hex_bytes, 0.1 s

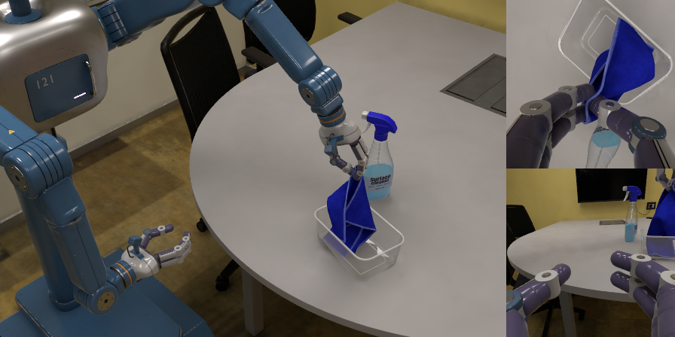R -211 984 1045, 66 0 75, 75 0 -66, 40, tips 0 -29 145, 12 28 147, -12 28 147. L 208 874 1128, 37 93 -7, -84 37 40, 0, tips 0 5 146, 12 -4 147, -12 -4 146. Camera 1109, -2 61 80, 100 3 0

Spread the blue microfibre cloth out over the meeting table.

800800800800800800AF280080080080080080080080080080380071E7BB7E1724FFF800800800800800800800800800
